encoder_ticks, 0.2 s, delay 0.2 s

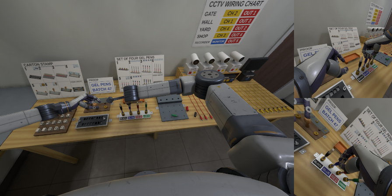R joints 81 14 -99 98 43 -72 83, 540 62 138, 0 1 -100, 98 21 0, 3, tips 15 37 124, 24 55 125, 6 55 125, -10 43 56, -22 42 51. L joints 94 71 -127 100 21 23 99, 533 249 175, 3 -73 -68, -92 24 -30, 10, tips 15 -29 124, 15 -64 125, 7 -44 74, -10 -40 66, -21 -39 60. Torso joints 727. Base. Head -7 49. Camera 127 -9 656, 66 -8 -75, -12 -99 0
2971,2209,917,3168,2532,1230,2997,3,15,37,124,24,55,125,6,55,125,-10,43,56,-22,42,51,3115,2856,601,3183,2290,2307,3178,10,15,-29,124,15,-64,125,7,-44,74,-10,-40,66,-21,-39,60,727,0,0,2048,1970,2602

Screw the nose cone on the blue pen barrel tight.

2916,2049,978,3004,2554,876,3393,0,16,48,121,22,49,124,6,51,124,-10,43,56,-21,41,52,3111,2854,604,3181,2293,2308,3174,10,15,-29,124,15,-64,125,6,-44,73,-10,-40,66,-21,-39,60,728,0,0,2048,1971,2602
